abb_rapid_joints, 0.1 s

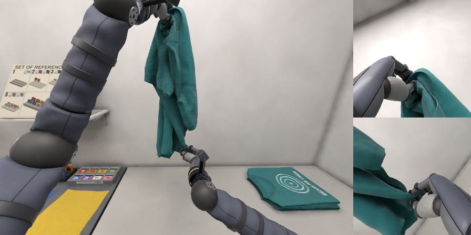R joints 55 24 -57 113 -15 -71 152, 638 -22 1150, 74 67 0, 67 -74 0, 0, tips 13 52 119, 23 56 125, 3 60 126, -12 51 122, -28 53 110. L joints 109 8 -35 72 22 -53 33, 625 22 1624, 92 -33 -22, -21 7 -97, 0, tips 20 -50 119, 19 -67 127, 3 -59 126, -13 -53 122, -27 -55 109. Torso joints 676. Base. Head 0 16. Camera 144 0 1435, 96 0 -28, 0 -100 0
T_ROB_R: MoveAbsJ [54.8,23.7,-56.9,113.3,-15.5,-71.1,152.1], vmax, fine, tool0;
T_ROB_R: g_MoveTo 0.0;
T_ROB_R: Set_thumb [12.5,52.4,118.8];
T_ROB_R: Set_index [23.1,55.7,125.1];
T_ROB_R: Set_middle [2.7,60.1,125.8];
T_ROB_R: Set_ring [-12.3,51.3,121.7];
T_ROB_R: Set_little [-27.8,53.3,109.7];
T_ROB_L: MoveAbsJ [109.1,7.7,-35.3,71.6,21.6,-53.1,32.9], vmax, fine, tool0;
T_ROB_L: g_MoveTo 0.0;
T_ROB_L: Set_thumb [20.4,-50.4,118.9];
T_ROB_L: Set_index [18.9,-66.8,127.1];
T_ROB_L: Set_middle [3.3,-59.3,125.8];
T_ROB_L: Set_ring [-12.8,-52.9,121.7];
T_ROB_L: Set_little [-27.0,-55.4,109.2];
Set_torso [676.1];
Set_base [0.0,0.0,0.0];
Set_head [-0.1,16.1];

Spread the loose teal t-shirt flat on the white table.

T_ROB_R: MoveAbsJ [54.8,24.1,-56.9,113.6,-15.8,-71.1,151.8], vmax, fine, tool0;
T_ROB_R: Set_thumb [20.4,77.9,102.2];
T_ROB_R: Set_index [19.2,33.1,114.0];
T_ROB_R: Set_middle [4.6,45.2,118.9];
T_ROB_R: Set_ring [-12.3,51.8,121.7];
T_ROB_R: Set_little [-27.7,54.0,109.7];
T_ROB_L: MoveAbsJ [108.9,7.9,-35.2,71.9,21.5,-53.1,32.9], vmax, fine, tool0;
T_ROB_L: Set_thumb [20.6,-76.2,102.3];
T_ROB_L: Set_index [19.9,-34.5,113.8];
T_ROB_L: Set_middle [4.5,-46.5,119.5];
T_ROB_L: Set_ring [-12.7,-52.6,121.6];
T_ROB_L: Set_little [-27.1,-55.3,109.2];
